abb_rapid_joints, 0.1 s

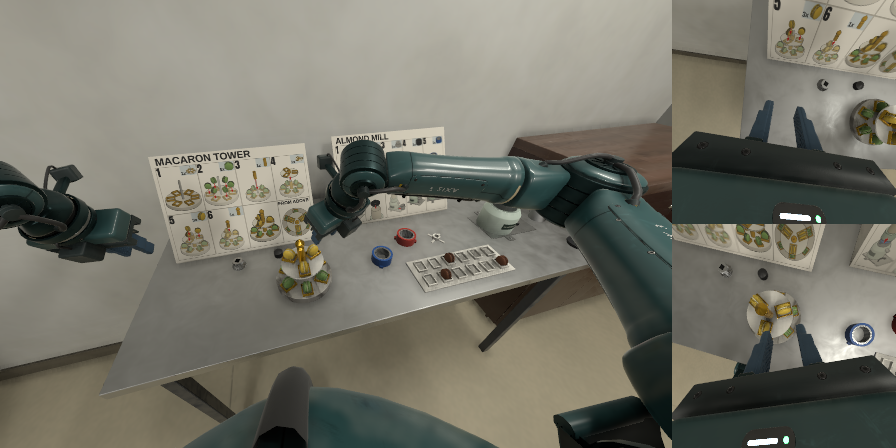R joints 90 35 -85 115 -110 77 49, 472 -49 185, 40 23 -89, 53 -85 2, 34. L joints 55 66 -41 119 -114 90 43, 478 317 195, 47 -1 -88, 0 -100 1, 30. Torso joints 349. Base. Camera 114 -14 507, 76 -13 -63, -17 -99 0
T_ROB_R: MoveAbsJ [90.0,34.6,-85.1,114.6,-109.5,76.8,49.4], vmax, fine, tool0;
T_ROB_R: g_MoveTo 33.6;
T_ROB_L: MoveAbsJ [54.9,66.5,-41.4,119.2,-113.9,89.5,42.8], vmax, fine, tool0;
T_ROB_L: g_MoveTo 29.7;
Set_torso [348.6];
Set_base [0.0,0.0,0.0];

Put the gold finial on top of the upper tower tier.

T_ROB_R: MoveAbsJ [91.3,43.1,-84.6,122.7,-108.1,78.3,51.5], vmax, fine, tool0;
T_ROB_L: MoveAbsJ [56.0,66.7,-42.3,119.2,-113.4,89.6,43.0], vmax, fine, tool0;
Set_torso [344.8];
